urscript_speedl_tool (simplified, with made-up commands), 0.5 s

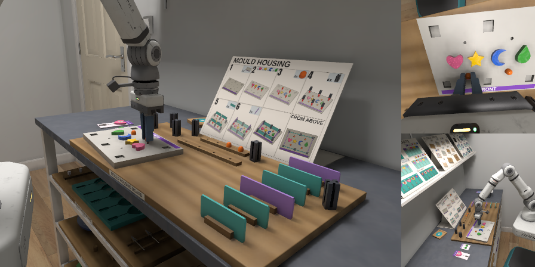R -143 249 800, 0 100 0, -57 0 82, 12. Camera 305, 1 29 96, 100 -2 0

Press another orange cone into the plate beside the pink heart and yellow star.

speedl(in_tool([0.000, 0.000, 0.028, 0.00, 0.00, 0.00]), a=5)
rq_move(255)
